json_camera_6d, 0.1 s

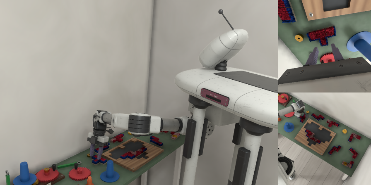R -241 349 1441, -17 98 11, 84 20 -50, 44. Base. Camera 814, 6 -96 -29
{"arm": {"position": [-0.241, 0.349, 1.441], "rotation": [0.510, -0.010, 0.860, 0.843, 0.201, -0.498], "gripper": 0.044}, "base": [0.000, 0.000, 0.000]}

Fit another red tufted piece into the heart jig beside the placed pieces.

{"arm": {"position": [-0.241, 0.354, 1.443], "rotation": [0.510, -0.010, 0.860, 0.843, 0.201, -0.498], "gripper": 0.044}, "base": [0.000, 0.000, 0.000]}
